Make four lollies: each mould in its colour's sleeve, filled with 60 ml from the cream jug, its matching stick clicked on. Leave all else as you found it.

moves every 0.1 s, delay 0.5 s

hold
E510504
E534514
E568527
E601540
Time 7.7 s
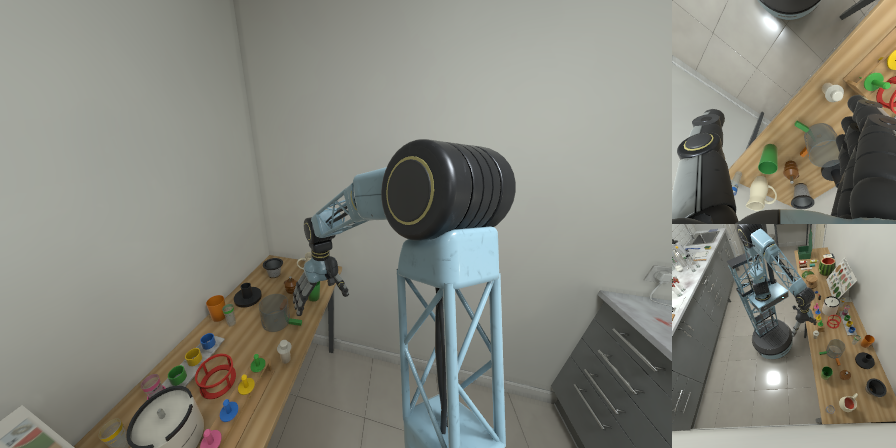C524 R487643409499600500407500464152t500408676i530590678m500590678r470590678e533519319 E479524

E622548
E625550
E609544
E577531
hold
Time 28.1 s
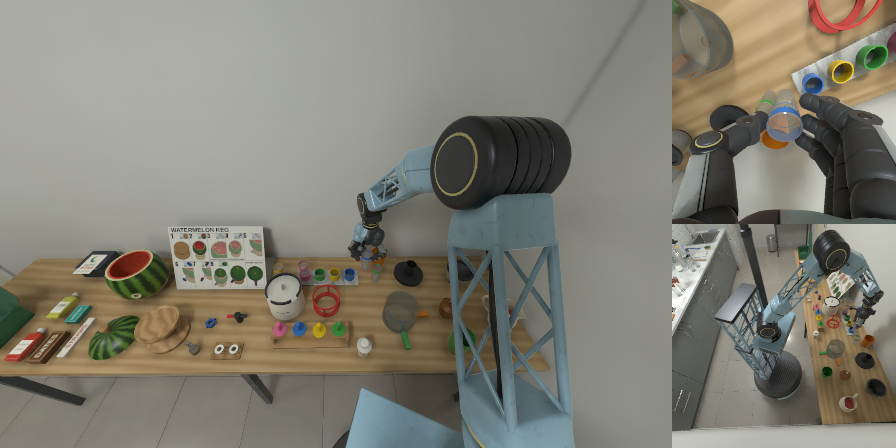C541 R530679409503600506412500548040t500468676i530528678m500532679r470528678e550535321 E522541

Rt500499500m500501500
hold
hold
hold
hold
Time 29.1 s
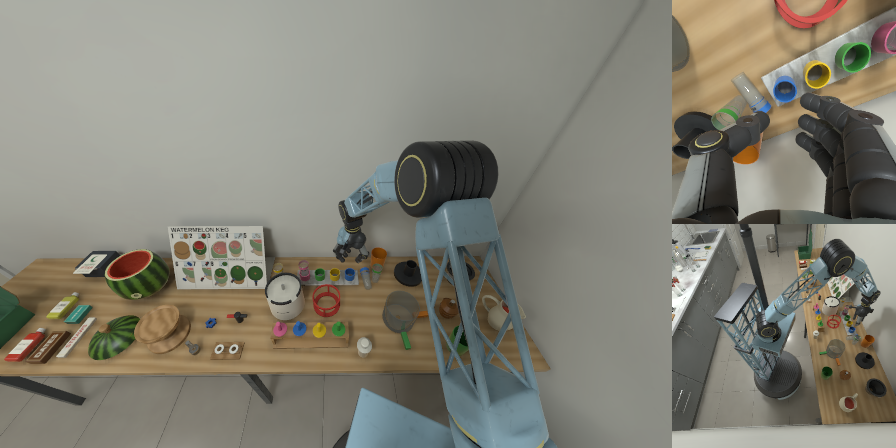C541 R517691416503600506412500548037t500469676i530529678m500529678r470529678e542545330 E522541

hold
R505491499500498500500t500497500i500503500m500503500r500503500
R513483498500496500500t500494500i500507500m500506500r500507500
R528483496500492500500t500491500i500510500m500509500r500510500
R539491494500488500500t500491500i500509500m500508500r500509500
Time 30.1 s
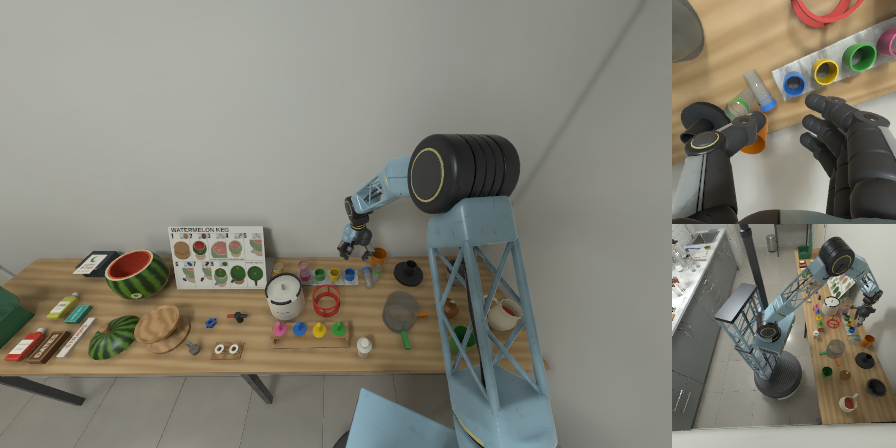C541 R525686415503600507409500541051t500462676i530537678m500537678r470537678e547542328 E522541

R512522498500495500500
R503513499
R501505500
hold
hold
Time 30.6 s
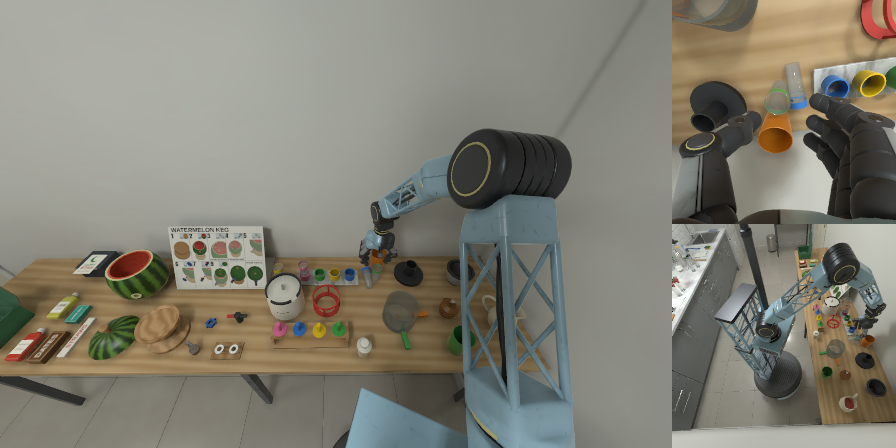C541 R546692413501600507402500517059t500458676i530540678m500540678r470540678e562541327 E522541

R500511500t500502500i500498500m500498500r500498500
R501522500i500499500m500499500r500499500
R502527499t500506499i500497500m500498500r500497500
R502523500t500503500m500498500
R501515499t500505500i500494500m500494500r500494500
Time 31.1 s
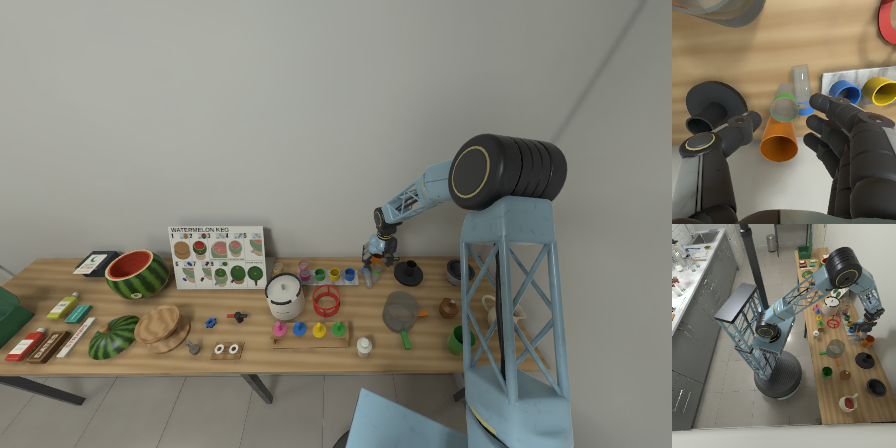C541 R548696412501600507401500515059t500458676i530540678m500540678r470540678e565544330 E522541

R500507500t500505500m500495500
Rt500505500i500495500m500495500r500495500
R500500499t500505500i500495500m500495500r500495500
Ri500496500m500495500r500495500
Ri500499500m500499500r500499500
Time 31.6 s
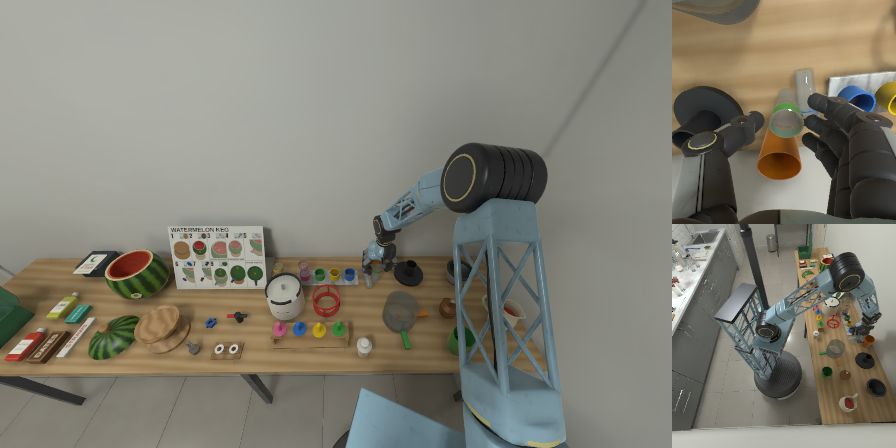C541 R548707412501600507401500515053t500462676i530538678m500538678r470538678e565549335 E522541

Rt500507498i500498499m500497499r500498499
Rt500511497i500496499m500495499r500496499
R500495500t500509497r500497499
R500482500500501500500t500508498i500496499m500491498r500496499
R498469500500504500500t500505499i500498500m500492498r500498500
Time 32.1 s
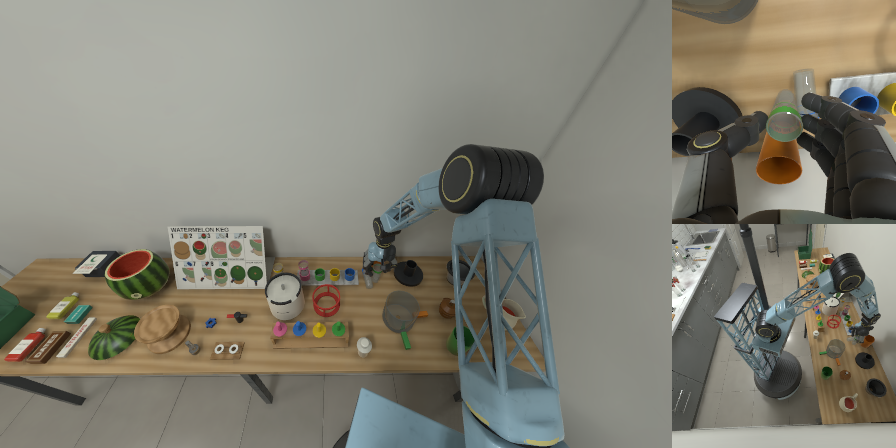C541 R548708412501600507401500515041t500467676i530530678m500532678r470530678e564550335 E522541

R494459498500511500500t500503499r500499500e488476479
R488458497500516500500t500502500i500501501m500493499r500501501
R480464495500519500500t500501500i500502500m500494499r500502500
R475475494500519499500t500501500i500502500m500495499
R469487493500520499500t500501500i500502500r500502500
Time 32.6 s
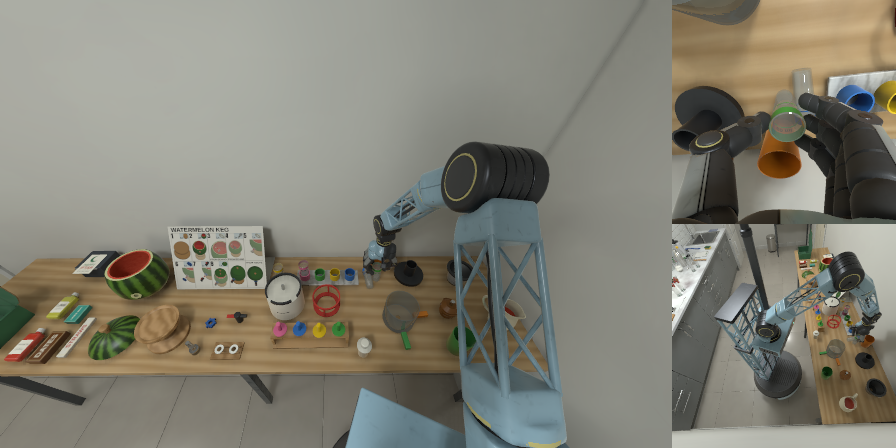C541 R548703412501600507401500516039t500472675i530526677m500534679r470526677e565548334 E522541

R464495492500520500500t500501500
R464499492499520500500m500494499
R464499493499519500500t500502499
R463500494500519500500t500503499
R463500495500520500500i500499500
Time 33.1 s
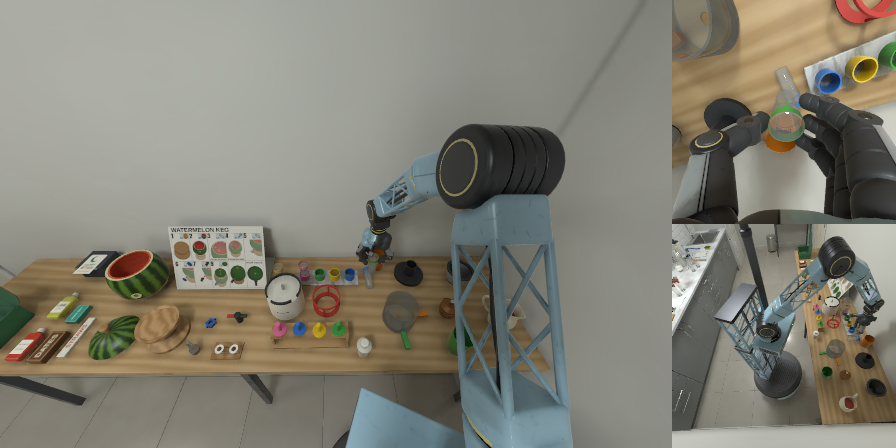C541 R539686410503600507410500544040t500470675i530527677m500533679r470527677e556537324 E522541

R463500496500520500500t500505499m500494498r500499500
R463500499500520500500
R463500501500519499500
R463500502500519499500t500504499m500495499
R463500505501519500500t500503499
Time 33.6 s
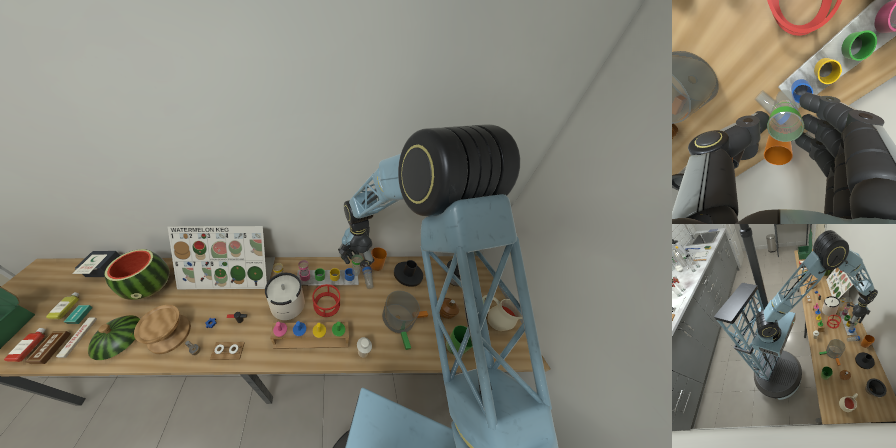C541 R521686406505600505431500572040t500469676i530528677m500532678r470528677e541537322 E522541

R464500508501520500500
R465500511501520500500
R465500513500519500500t500502500m500494499r500501500
R467501516500516501500
R472505516500512500500
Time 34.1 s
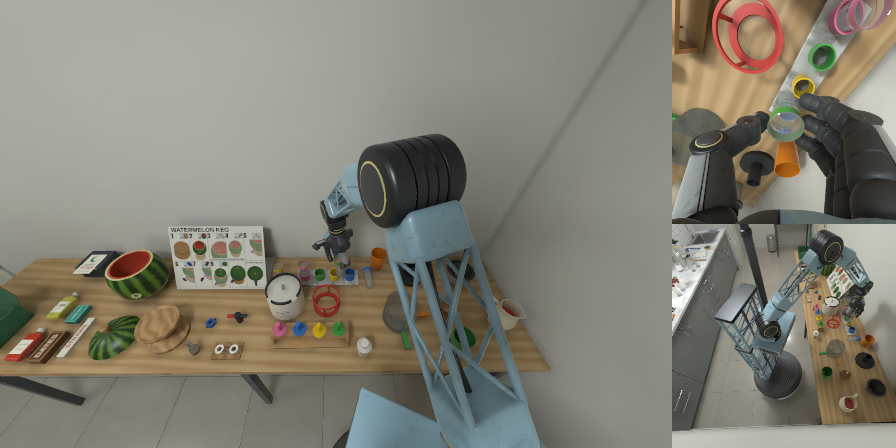C541 R501686406507600502461501592040t500470676i530527677m500533678r470527677e526541321 E522541

R483514512501508500500
R492518505
R499512501i500501500m500496499
hold
hold
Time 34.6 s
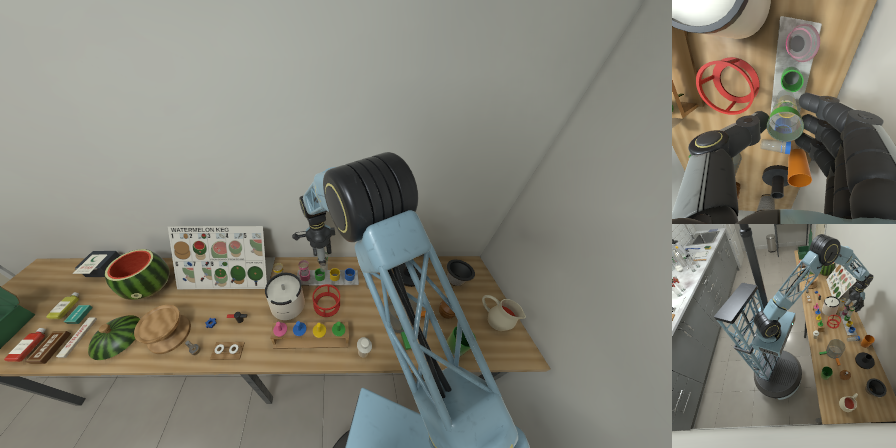C541 R484686412507600500492500600040t500469676i530527677m500532678r470528677e513549323 E522541

hold
R499508500499501500500
R498517499498501500500
R498525499498500500500t500504499m500495499
R499525500
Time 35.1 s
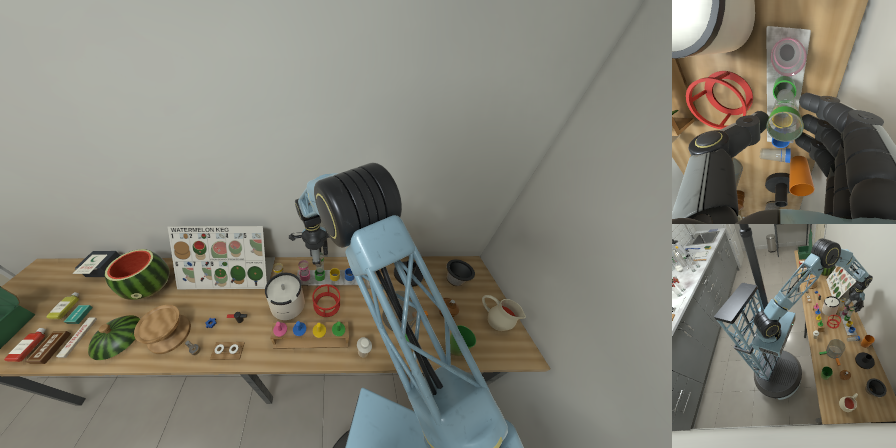C541 R480691415507600500497500600040t500469676i530528677m500532678r470528677e509555326 E522541

R501523499
R501520499t500503499m500496499
R500513500500500500500t500501500m500499500
Rt500499500m500501500
Ri500501500r500501500
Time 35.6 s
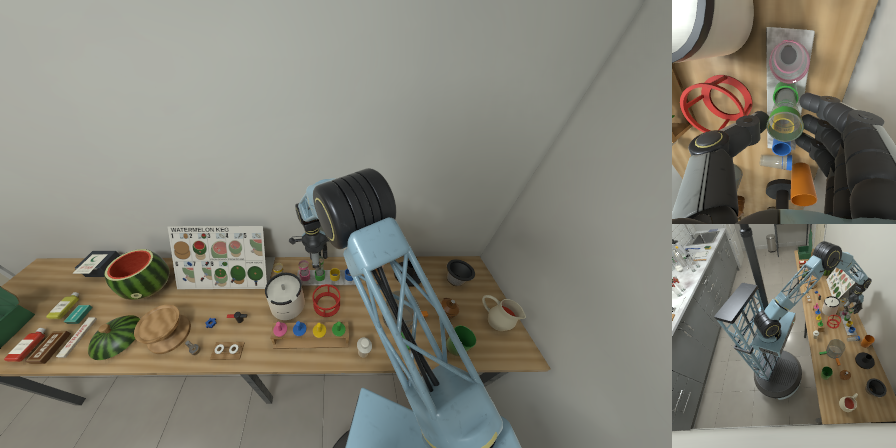C541 R480698414507600498497502600040t500469676i530528677m500532678r470528677e508559329 E522541

Rt500498500i500502500m500501500r500502500
Rt500498500i500502500m500501500r500502500
Rt500496500i500504500m500503500r500504500
Rt500493500i500506500m500506500r500506500
Ri500506501m500504500r500506501
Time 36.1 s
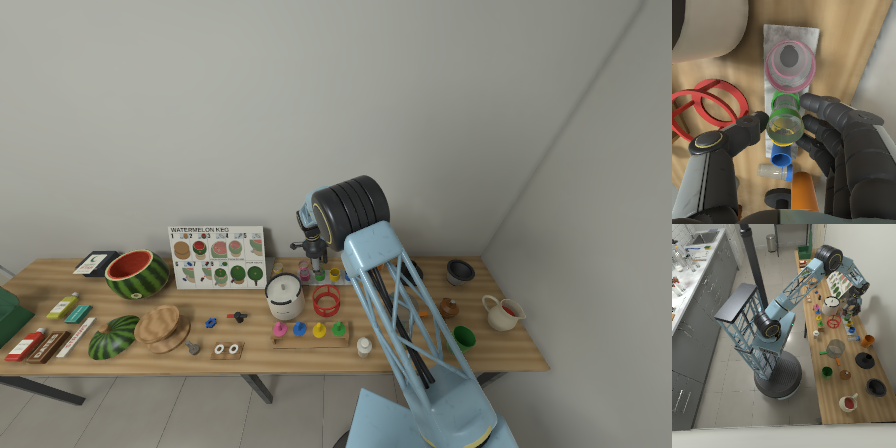C541 R480705414508600498497502600041t500468676i530528677m500533678r470528677e506564332 E522541

Rm500501500
Rt500499500
Ri500501500r500501500
Rr500501500
hold
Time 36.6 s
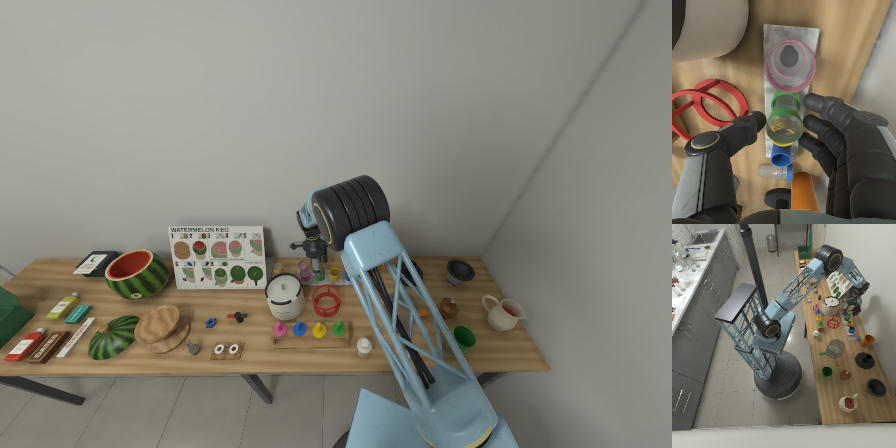C541 R480705414507600498497502600051t500463676i530534678m500537678r470534677e506564332 E522541

hold
R501486500500501500500t500502500i500499500m500499500r500499500
R503472499500502500500t500505499i500497499m500497499r500497499
R511467498500507501500t500501500i500499500m500498500r500499500e506479488
R520474497500512501500
R526483498500517501500
R528490497500519501500
R528496496500519501500
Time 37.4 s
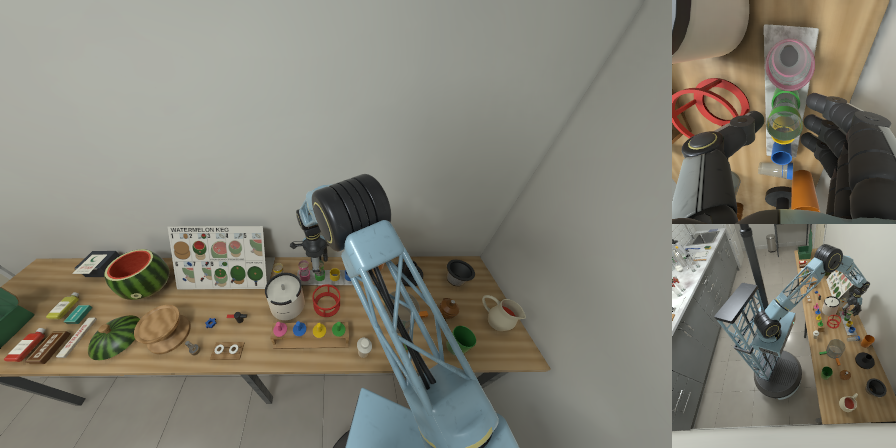C541 R480702414507600498498502600052t500462676i530536678m500537678r470536678e507563331 E522541

R528498497501519501500
R528499497501519501500
R528500497501519501500
R527501497500519501500
R527501497501519501500
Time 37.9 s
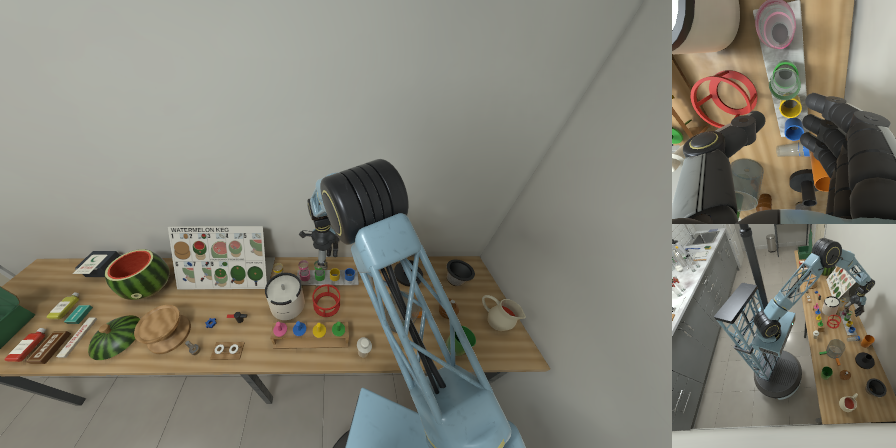C541 R490692413505600497523502597049t500463676i530535678m500535678r470536678e511554327 E522541

R528502496501519501500
R528502496501519501500
R527504496501518500500
R527504497501518500500
R526505496501519500500
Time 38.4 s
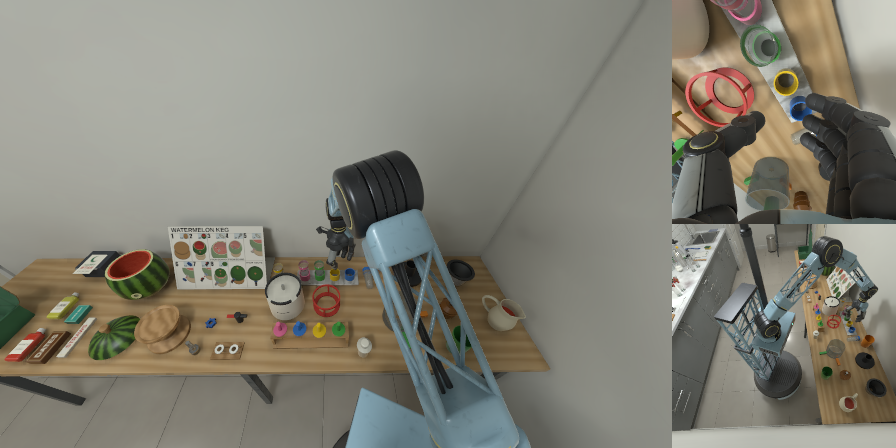C541 R504692412502600497554502584049t500463676i530535678m500535678r470536678e516550325 E522541

R527506497501519501500
R526509497502519500500
R526510497502519500500
R524512496501519500500
R523515497501519500500
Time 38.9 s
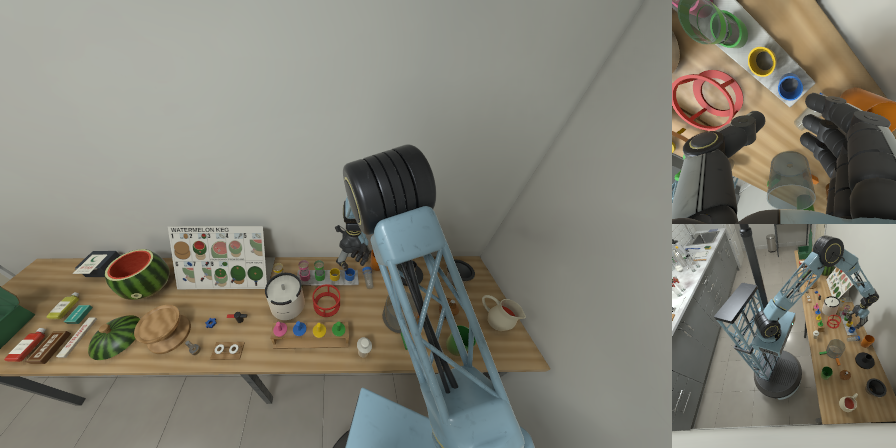C541 R519694410500600499579501561049t500463676i530535678m500535678r470536678e520547325 E522541

R521521497501519500500
R518525497502518500500
R514527498501513499500
R508525499501507499500
R503517499501503500500
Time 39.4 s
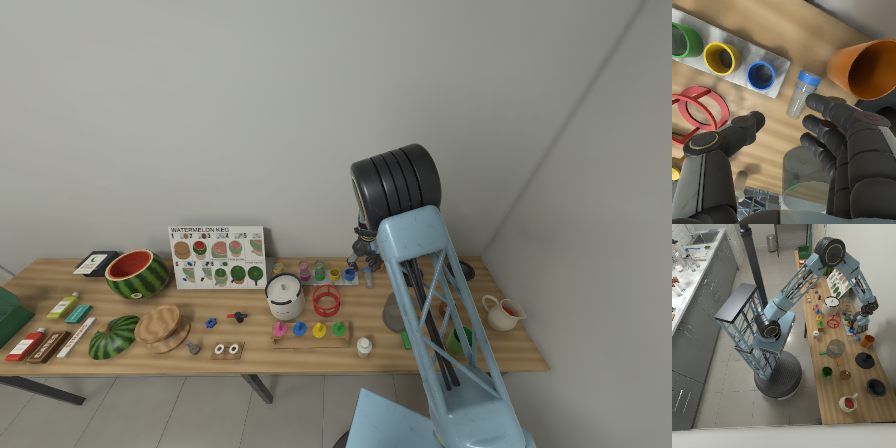C541 R531699409499600501595501531049t500463676i530535678m500535678r470536678e523548327 E522541

hold
hold
hold
R501508501500501500500
R503515501500502500500
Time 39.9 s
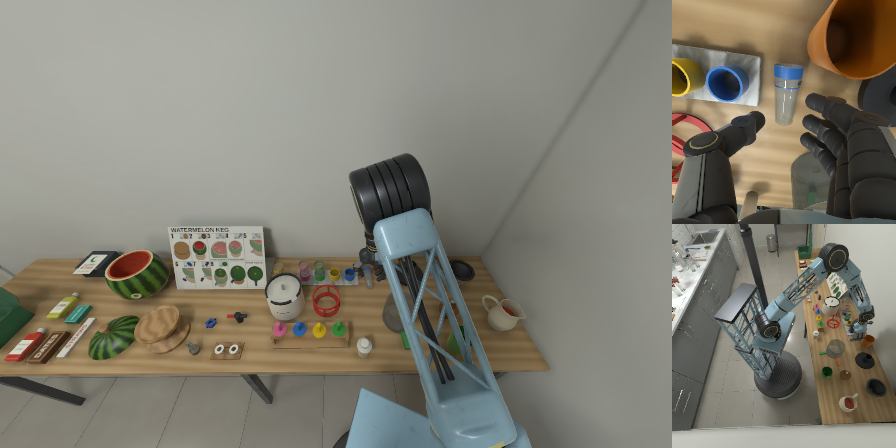C541 R538712408500600503600500509049t500463676i530535678m500535678r470536678e523554332 E522541

R503521500
R501520500
R501519499
R501518500
R500511500
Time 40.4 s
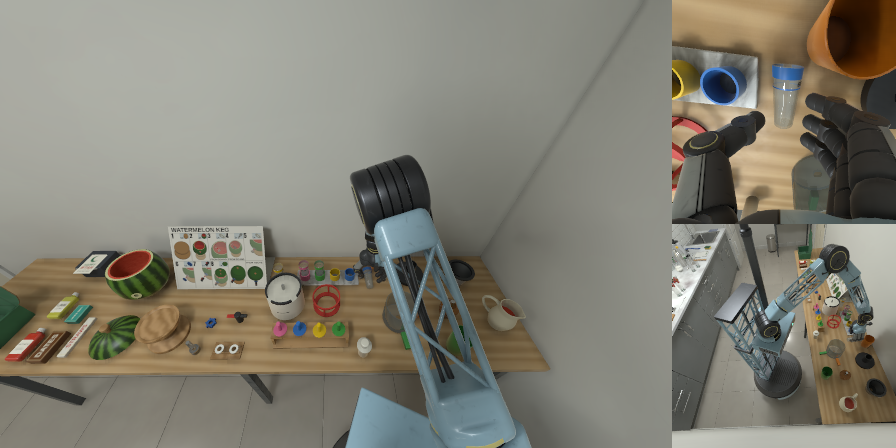C541 R539714408500600504600500507049t500463676i530535678m500535678r470536678e523555333 E522541

hold
hold
Rt500502500i500498500m500498500r500498500
Rt500505500i500494500m500495500r500495500
Rt500509500i500491500m500491500r500492500
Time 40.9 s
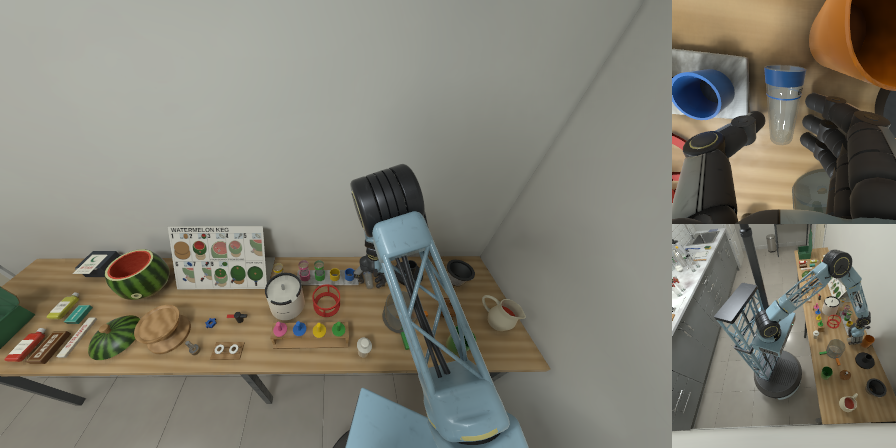C541 R540724408500600503600500506049t500463676i530535678m500535678r470536678e524562338 E522541

Rt500505500i500495500m500495500r500490500
Rt500505500i500495500m500495500r500495500
Rt500505500i500495500m500495500r500496500
Rt500504499i500498499m500498499r500500499
Rt500507498i500497499m500498499r500498499
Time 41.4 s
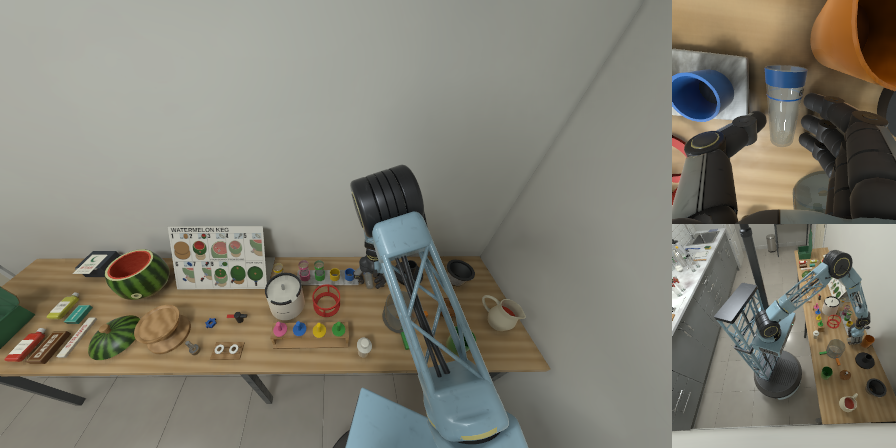C541 R539724408500600504600500506043t500465676i530532678m500532678r470532678e524562339 E522541

Rt500510496i500496498m500496498r500496498
Rt500509497
Rt500510497i500494499m500494499r500495499
Ri500494499
hold
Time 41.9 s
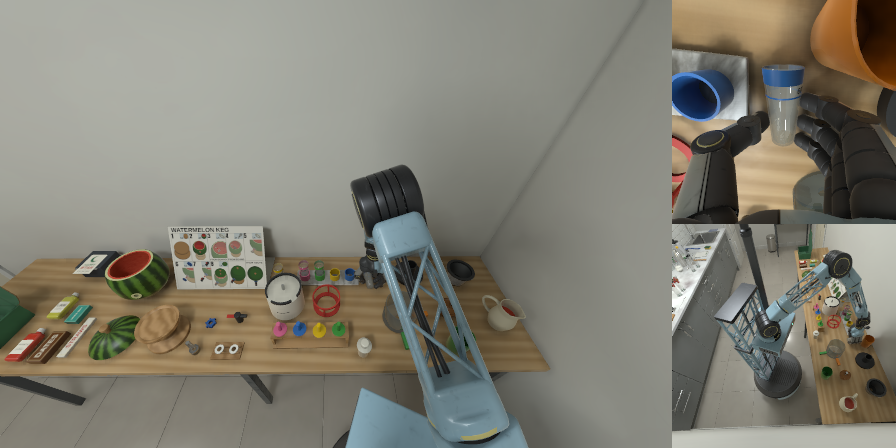C541 R539724408500600504600500506033t500470676i530527678m500527678r470526678e524562339 E522541

hold
R501491500
R500483500
R500483498500496500500
R499489494500491500500
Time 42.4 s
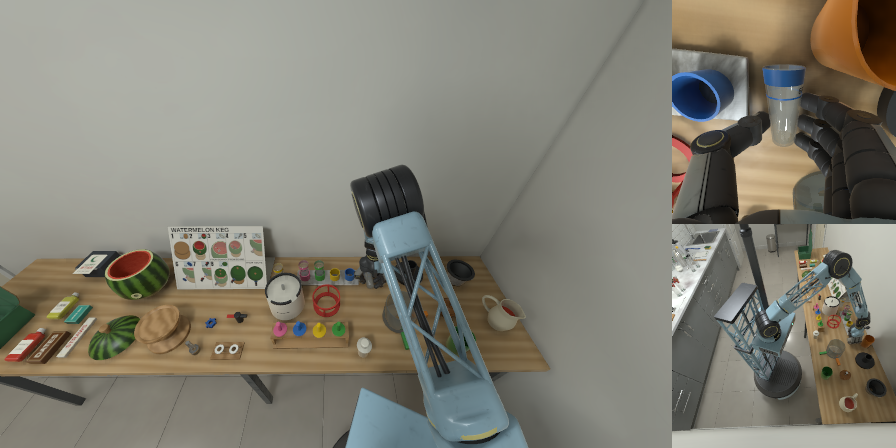C541 R539724408500600504600500506032t500471675i530527678m500527678r470526678e524562339 E522541

R498496491499483500500
R497498489500478500500
R496499487500474500500e510492497
R497500485500473500500
R496500485499473500500
R496500485499473501500
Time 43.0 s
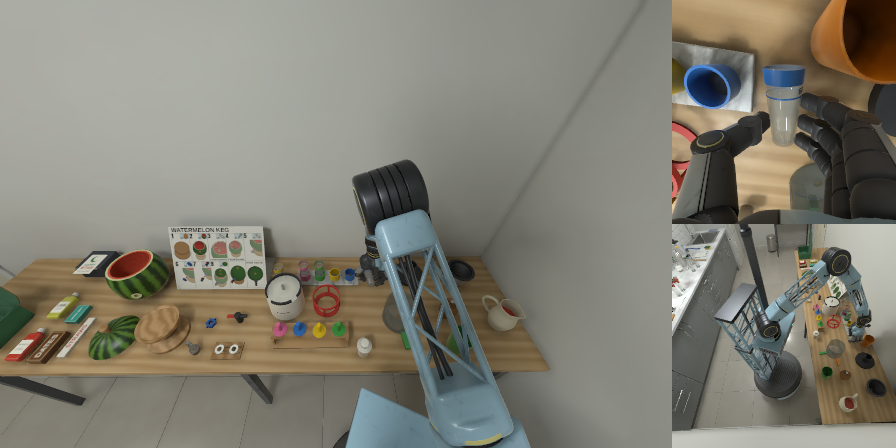C541 R539719407500600504599500512032t500471675i530527678m500527678r470526678e525558336 E522541

R495499487500473501500
R494500487500473501500
R493501489500473500500
R491502490499473500500
R490502491499473500500
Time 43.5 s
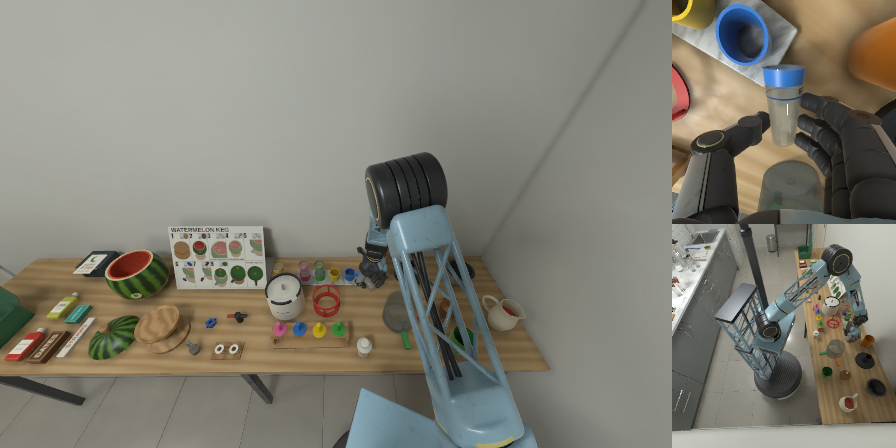C541 R537718400499600503585500553032t500471675i530527678m500527678r470526678e530553334 E522541

R490501492500473501500
R490501492500473501500
R490502492500474500500
R490502492500476500500
R492502493500480500500
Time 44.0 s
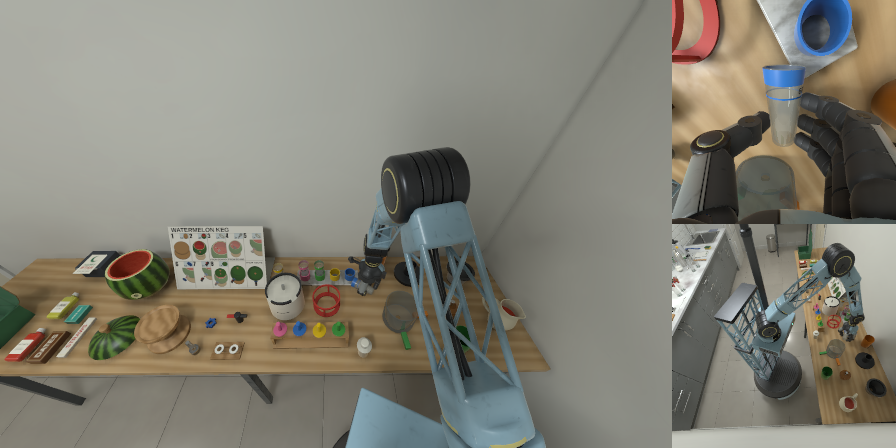C541 R534719394497600502550500587032t500471675i530527678m500527678r470526678e537551334 E522541

R496503496500487501500
R497506498500493500500
R498510499499497500500
R499511499
R501508500
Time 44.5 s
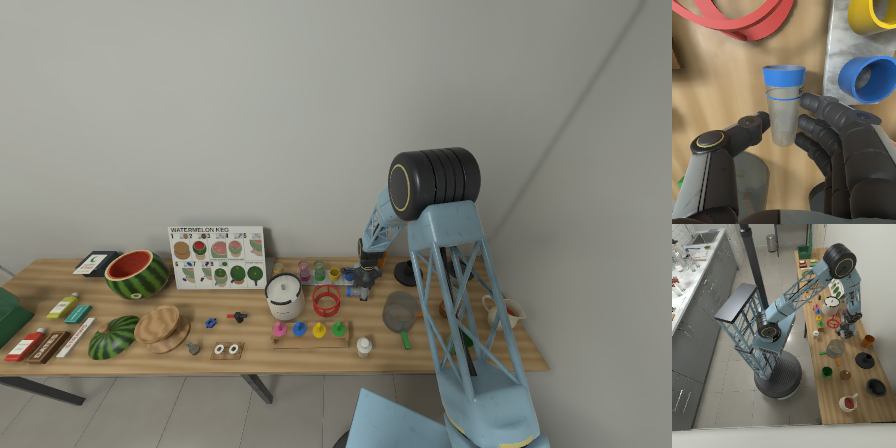C541 R529720390497600500505500600032t500471675i530527678m500527678r470526678e541550334 E522541

R501503500501500500500
hold
hold
hold
Rt500507499i500495499m500496499r500496500
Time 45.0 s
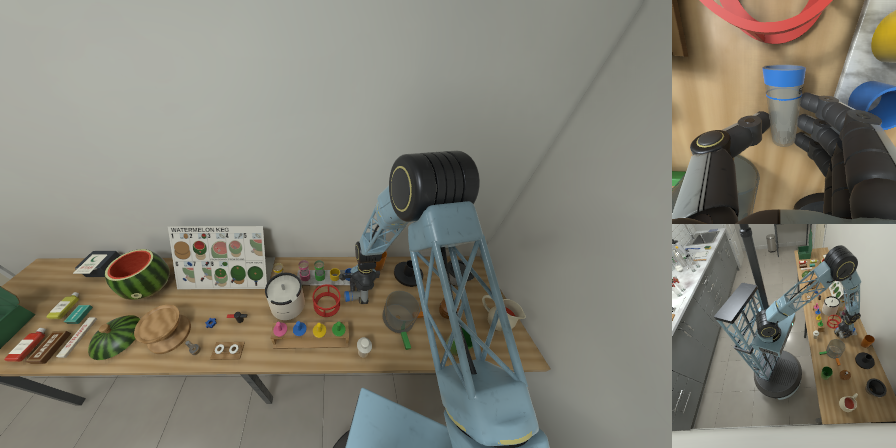C541 R527723389497600499491501600032t500471675i530527678m500527678r470526678e541552336 E522541

Rt500502500i500498500m500499500r500499500
Rt500500499i500501500m500501500r500501500
Rt500500499
Rt500500499i500501500m500501500r500501500
Rt500499500i500501500m500501500r500501500
Rt500497500i500503500m500503500r500503500
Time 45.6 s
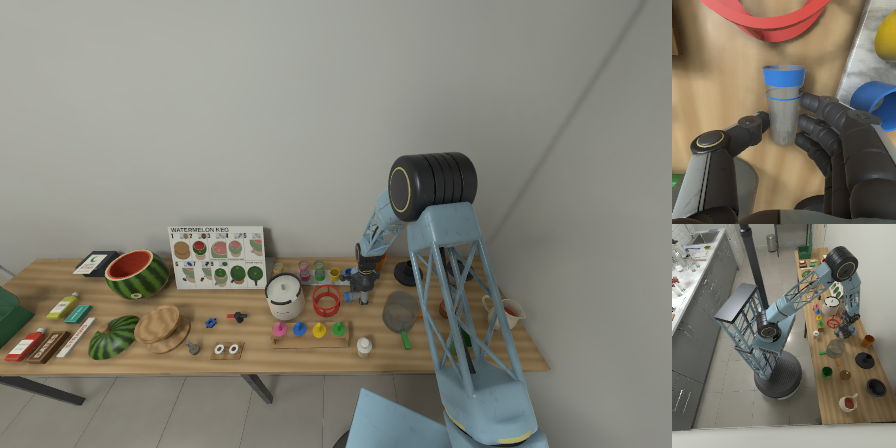C541 R527724389497600500491500600032t500471676i530527678m500527678r470526678e541553336 E522541

Rt500492501i500507500m500507500r500507500
Rt500490501i500509500m500509500r500510500
Rm500508500
Rt500495500r500505500
hold
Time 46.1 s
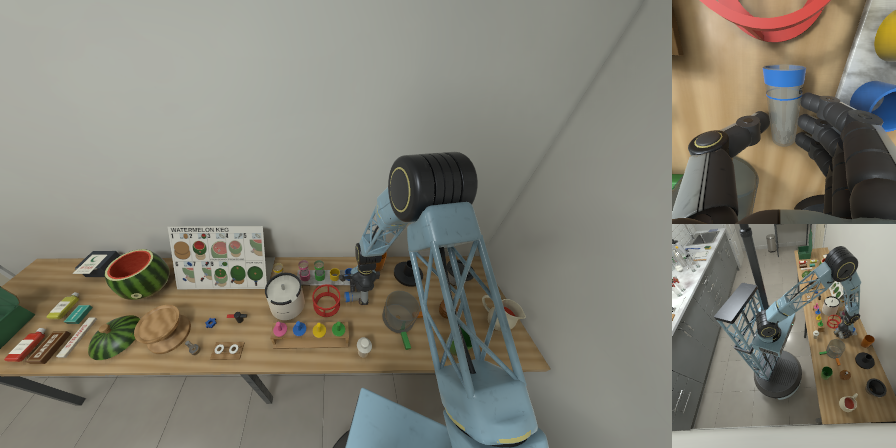C541 R527724389497600500491500600036t500469675i530529679m500529678r470528678e541553336 E522541

hold
hold
hold
hold
R495500499500499496500
R489499498501498492500
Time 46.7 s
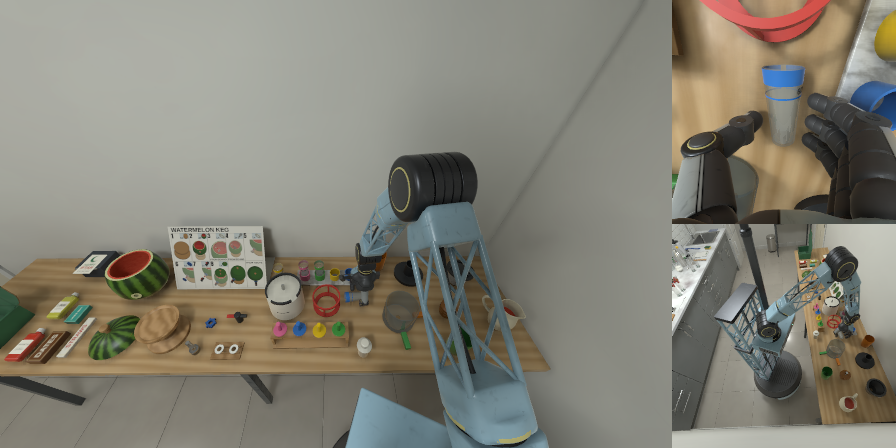C541 R527724389497600500491500600057t500459676i530538679m500539679r470539678e541553336 E522541

R481498497501498488500
R481498498501498486500e441505484
R481499498502498485500e442509483
R479499498502498484500e442512482
R479499498502498485500e445513482
R483500498502498488500
R491501499502499492500
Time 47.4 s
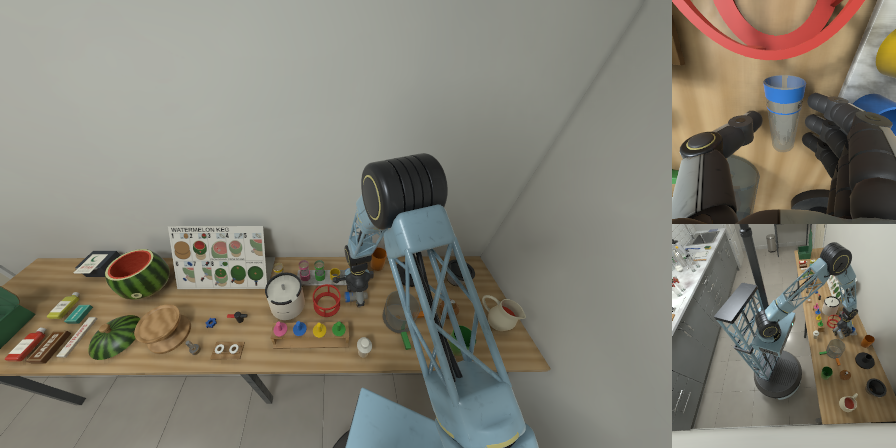C541 R523724388508600501489500599057t500459676i530538679m500539679r470539678e528553334 E522541

R496501499i500502500
hold
hold
Rt500504500i500497501m500496500r500496500
R500501500499500499500t500507500i500493501m500492500r500494500
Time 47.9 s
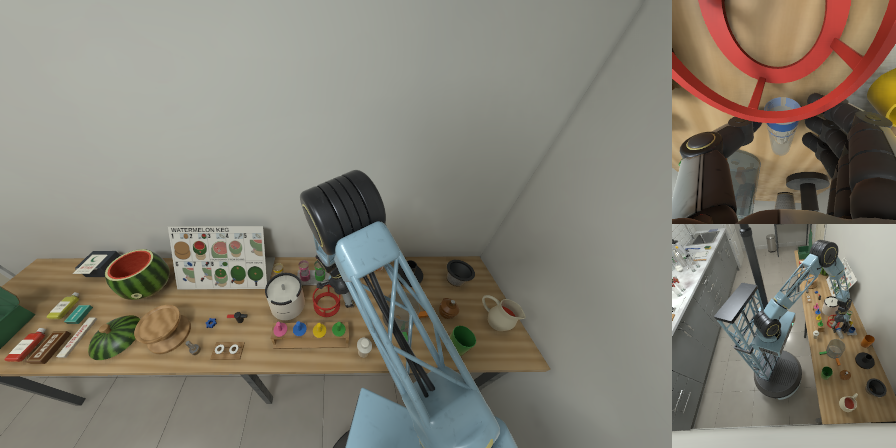C541 R514724387530595504486500599057t500459676i530538678m500539679r470539678e503558325 E522541

Ri500495500m500494500
Rt500506500i500494500m500494500r500494500
Rt500506500i500494500m500495500r500494500
Ri500494500
Rt500501500i500494500m500499500
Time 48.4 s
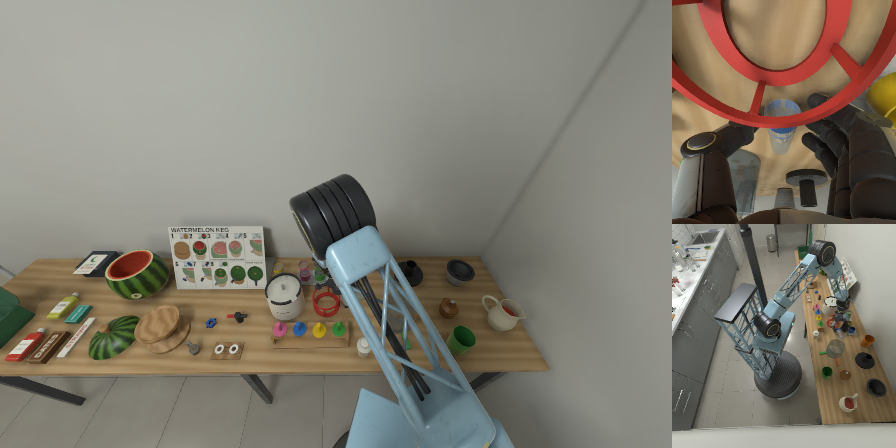C541 R513724387532595505486499599054t500460676i530537678m500537679r470537678e499560324 E522541

Rt500505498i500498499m500496498r500498499
Rt500509497i500498499m500493498r500497499
Rt500511497i500497499m500492498r500496499
Ri500496499
Rm500490497r500497499
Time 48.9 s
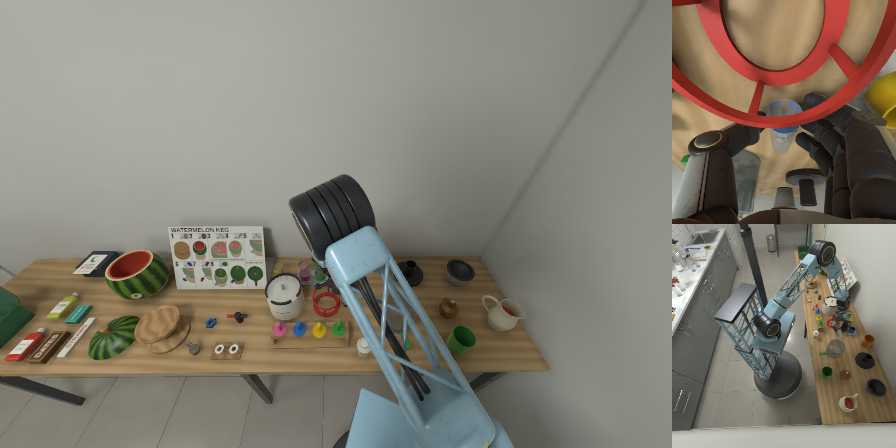C541 R513723387532595505486499599040t500467676i530532678m500531679r470528678e499560324 E522541

Rt500510498m500489498r500496499
Rt500508498i500498500r500497499
Rm500491498
Rt500506498m500492498
Rt500505499i500501501r500498500
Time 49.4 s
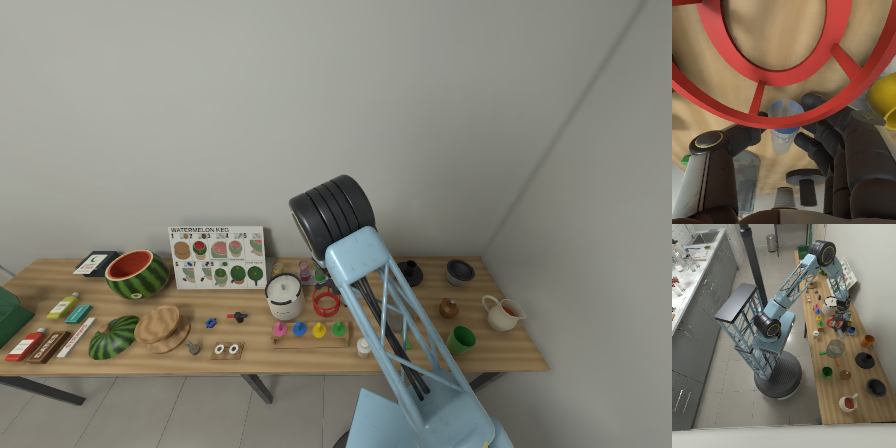C541 R513724387532594505486500599038t500470675i530529677m500531678r470526678e499560324 E522541

Rt500504499m500493499r500499500
hold
R501495500500500501500t500504499i500502500m500494499
R501484500500501503500t500503499r500499500
R501475500499503506500t500502500i500502500m500494499r500501500
R502474501499506511500t500501500m500493499
R503478502498508516500t500502499r500500499
R504481503499508518500t500504499r500499500
R503482503499508518500t500506498m500494498
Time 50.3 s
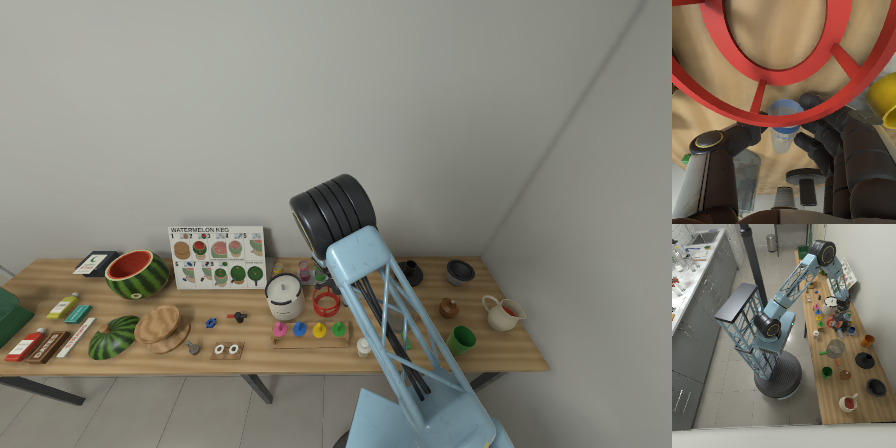C541 R514722387532595505486500599038t500470676i530528677m500532679r470526678e499559323 E522541

R502483502500508517500t500508498i500499500m500493498r500498500e551483503
R502484504500509518500e547486501
R503484504501509518500m500492498e547488500
R503484506502509518500t500506499e550490500
R503485506502508518500t500505499m500493499e551492500
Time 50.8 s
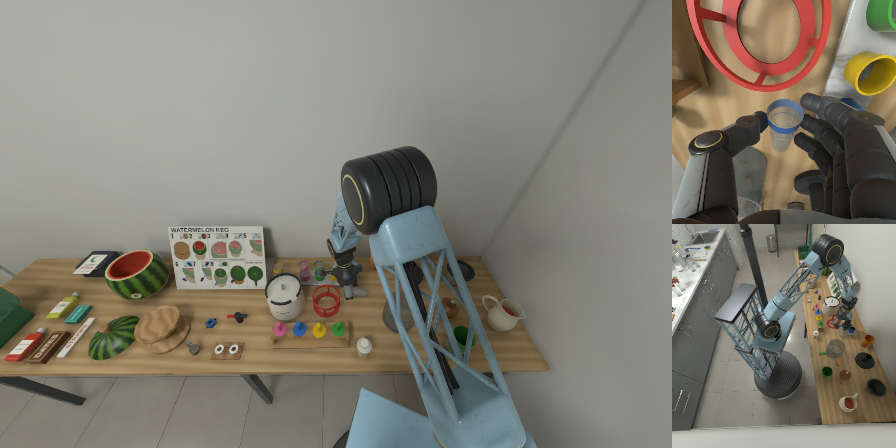C541 R514711388510599501497499600039t500469676i530529677m500531679r470526677e519547324 E522541

R503486507502508518500e552495501
R504487508503508517500t500504499r500499500e553498501
R504487509504508517500i500501500m500494498e554501501
R503489509504508517500t500503499r500501500e555504501
R503490510504508517500e556508502
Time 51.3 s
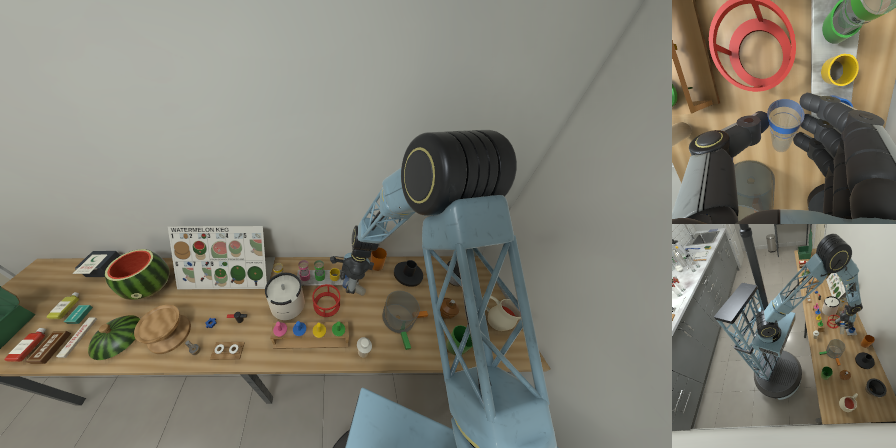C541 R514703390481598504512498599038t500470676i530528677m500531679r470525678e543540325 E522541

R503491512505508516500m500493498e558512502
R503492512506508516500t500505499m500492499r500499500e560516502
R503494511506508516500t500507499i500499500r500498500e562521502
R504495512506508515500t500507498m500492498e564527501
R503496513506507515500e567533501
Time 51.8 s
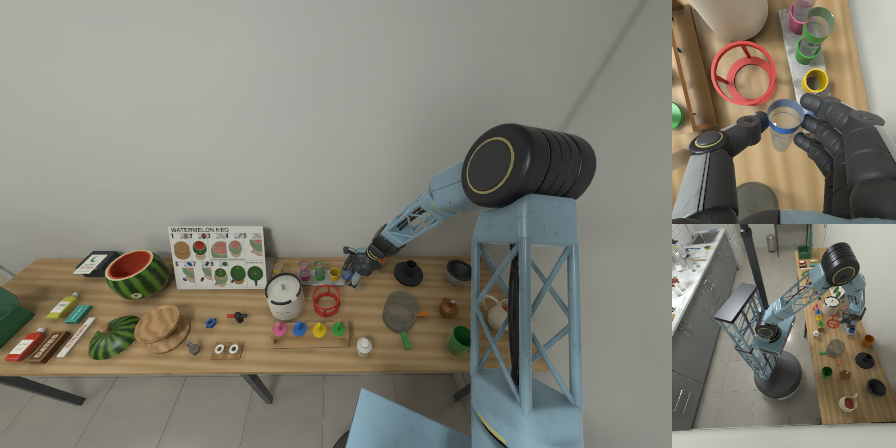C541 R515696395456589513526498597039t500469676i530529677m500531679r470526678e567539325 E522541

R503496513507507515500t500504499m500493498e567540501
R503497514508508515500t500503500i500501501m500494499e568545499
R503499513508508515500r500500499e560547499
R503499514508508515500t500503499i500501500e544543501
R503500517509508515500t500503499r500501500e527536506
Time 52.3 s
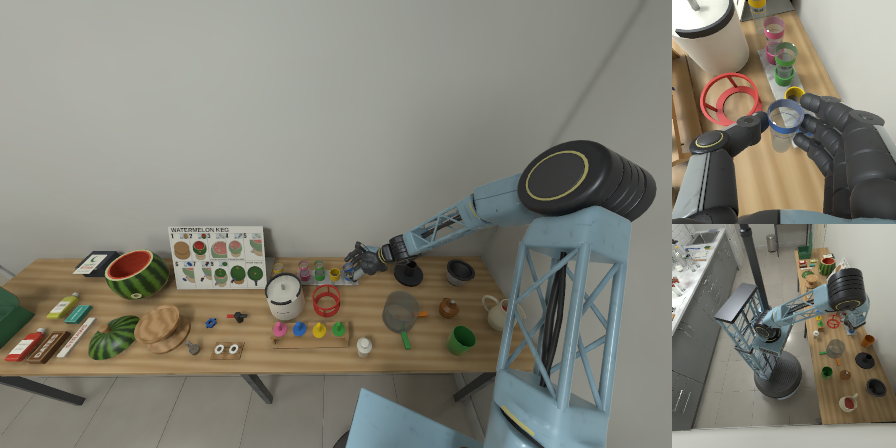C541 R516692401438574528539497592038t500470676i530528677m500531679r470525678e595546326 E522541

R503505517509508513500t500502499m500495499e515531510
R503513514507506509500
R502515508504504506500t500504499m500493498
Rt500505499i500499500r500499500
R500502500t500504499i500499500m500494499
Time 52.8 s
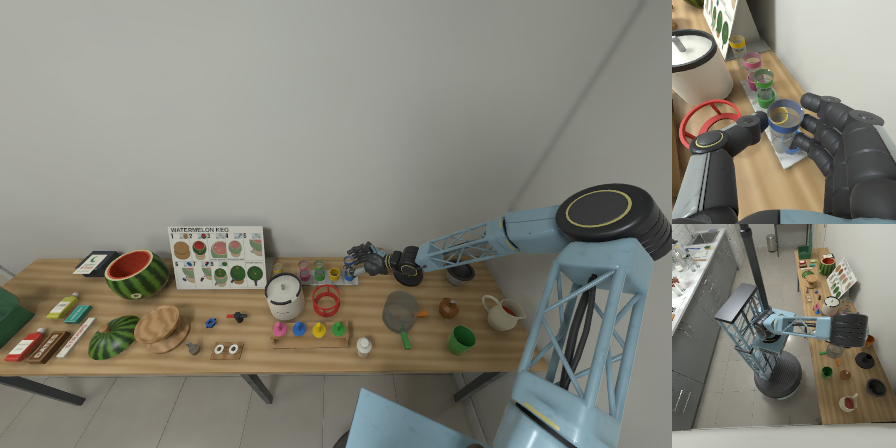C541 R517691408428552545552497586039t500469676i530529678m500531679r470526677e623566326 E522541

Ri500501500
Ri500501500
R502503500
R504509500
R504516500499500500500
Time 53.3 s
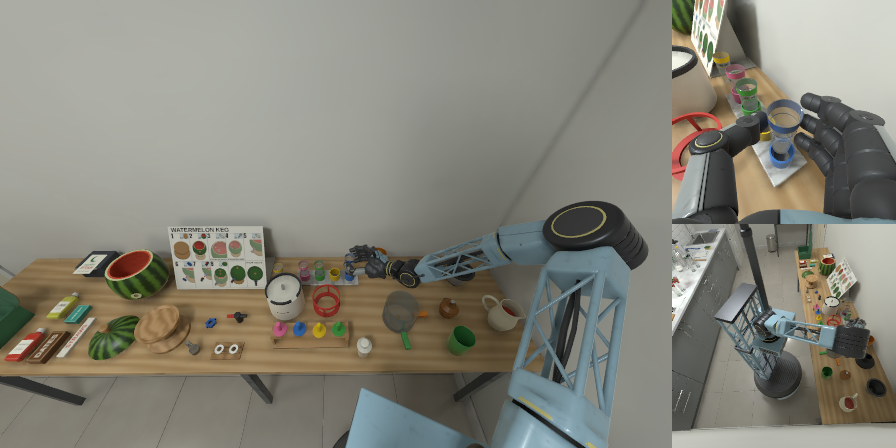C541 R518695414426539554558497581038t500469676i530529678m500530678r470526677e627579331 E522541

R502520500
R500520500
R500519500
R501515500t500502500m500497499e502514505
Rt500501500m500499500
